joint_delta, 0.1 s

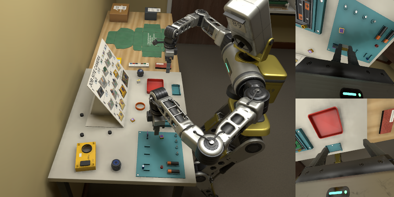R joints 97 68 -93 123 -86 92 -126, 362 -270 124, 1 0 -100, 1 -100 0, 110. L joints 77 49 -77 108 83 -96 -113, 426 200 82, 0 0 -100, -16 99 0, 19. Torso joints 378. Base. Camera 476 947 942, 0 -75 -67, -100 -3 4

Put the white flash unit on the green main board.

R501500501500501501500500 L521414476496503498553481 B500500500
